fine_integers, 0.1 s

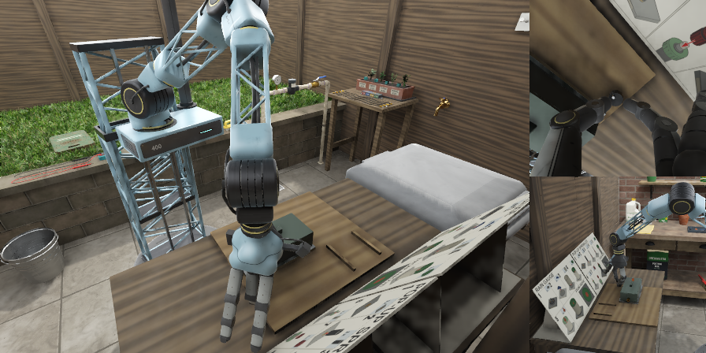R 774 -113 911, 0 2 -100, 50 -87 -1, 19, tips 0 -23 176, 30 125 157, 0 19 178, -30 124 157. Camera 1068 -360 1434, -63 57 -52, 69 73 -3
77353,-11279,91125,-30204,-8003,-147,1878,0,-2267,17628,3034,12497,15677,0,1941,17805,-3034,12449,15718

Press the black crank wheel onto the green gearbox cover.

77263,-11259,90808,-30209,-7993,-178,1900,0,-2256,17636,3034,12425,15676,0,1979,17817,-3034,12566,15660
